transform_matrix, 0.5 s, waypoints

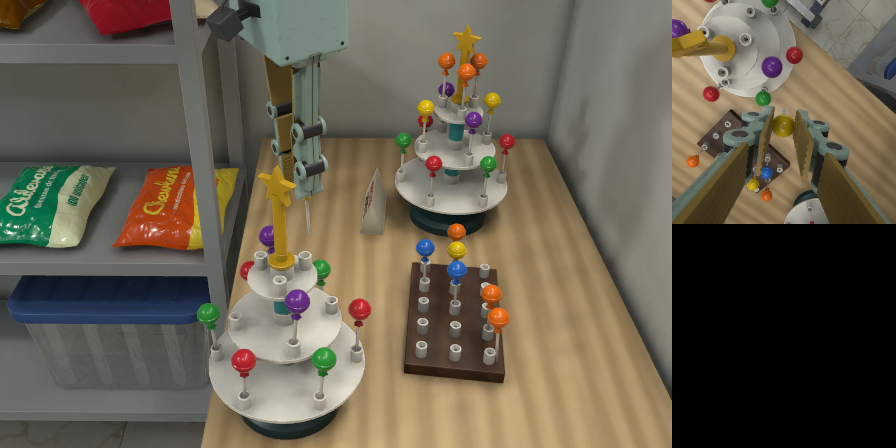R 775 -409 277, 3 -4 -100, 86 51 0, 25. Base. Camera 63 -458 704, 82 1 -58, 1 -100 0
matrix: -0.510 0.860 0.030 0.775 0.859 0.511 -0.044 -0.409 -0.053 0.003 -0.999 0.277; gripper: 0.025
base: 0.000 0.000 0.000

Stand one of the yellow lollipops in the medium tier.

matrix: -0.403 0.914 0.042 0.712 0.915 0.404 -0.018 -0.331 -0.034 0.031 -0.999 0.328; gripper: 0.024
